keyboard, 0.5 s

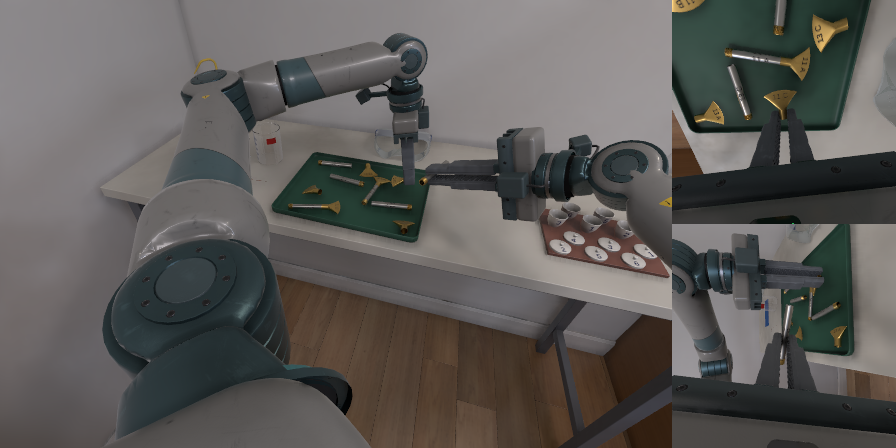R 176 317 502, -69 38 62, 28 93 -26, 10. L 169 418 651, 18 98 -2, 18 -1 98, 12. Camera 469, 0 65 76, 100 0 0

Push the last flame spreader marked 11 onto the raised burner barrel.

R> x10 L> d4 r20 s14 i2 e21 l2 x12
